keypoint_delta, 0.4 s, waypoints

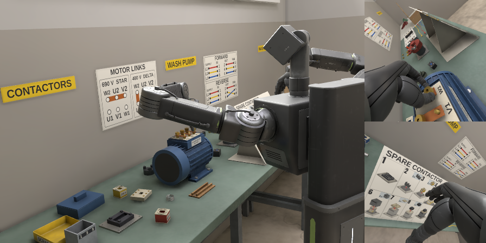R 441 297 1611, 0 100 0, -50 0 87, 81, tips 13 -10 103, 18 89 104, 3 90 105, -11 90 102, -24 88 86. L 23 398 1519, -2 100 -1, -48 -2 -88, 4, tips 15 -28 104, 13 -52 105, 6 -37 54, -8 -33 49, -18 -33 45. Base. Camera 599, -2 23 97, 100 7 0

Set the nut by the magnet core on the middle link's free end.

R500500501 L497500499497500522512499487t497488496i502512496m500500499r500499498l500499499 B500501500
